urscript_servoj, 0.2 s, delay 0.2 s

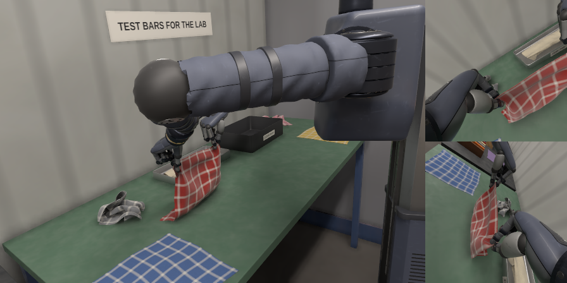R joints 50 62 -64 121 67 -50 6, 466 -171 176, 4 5 -100, 65 76 6, 0, tips 8 38 125, 17 46 124, 6 45 63, -10 43 56, -22 42 51. L joints 91 34 -112 108 41 -41 79, 538 21 176, 2 -21 -98, -90 42 -11, 0, tips 15 -40 126, 17 -51 126, 7 -45 63, -10 -43 56, -22 -41 51. Torso joints 789. Base. Camera 156 809 530, 29 -90 -31, -96 -28 -9
servoj([0.8753, 1.0908, -1.1099, 2.1072, 1.1611, -0.8721, 0.1055]) # right
rq_move(255) # right
set_thumb([0.008, 0.038, 0.125]) # right
set_index([0.017, 0.046, 0.124]) # right
set_middle([0.006, 0.045, 0.063]) # right
set_ring([-0.010, 0.043, 0.056]) # right
set_little([-0.022, 0.042, 0.051]) # right
servoj([1.5798, 0.5889, -1.9523, 1.8885, 0.7174, -0.7075, 1.3852]) # left
rq_move(255) # left
set_thumb([0.015, -0.040, 0.126]) # left
set_index([0.017, -0.051, 0.126]) # left
set_middle([0.007, -0.045, 0.063]) # left
set_ring([-0.010, -0.043, 0.056]) # left
set_little([-0.022, -0.041, 0.051]) # left
set_torso([0.789])
set_base([0.000, 0.000, 0.0000])

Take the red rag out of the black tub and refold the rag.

servoj([0.7996, 1.0791, -1.1501, 2.1834, 0.9929, -0.8856, 0.2264]) # right
rq_move(254) # right
set_thumb([0.015, 0.051, 0.121]) # right
set_index([0.019, 0.038, 0.121]) # right
servoj([1.5442, 0.6163, -1.9898, 1.9510, 0.6841, -0.7402, 1.4169]) # left
set_thumb([0.015, -0.054, 0.122]) # left
set_index([0.019, -0.040, 0.122]) # left
set_middle([0.007, -0.044, 0.063]) # left
set_ring([-0.010, -0.044, 0.056]) # left
set_little([-0.021, -0.041, 0.051]) # left
set_base([0.000, 0.000, -0.0001])
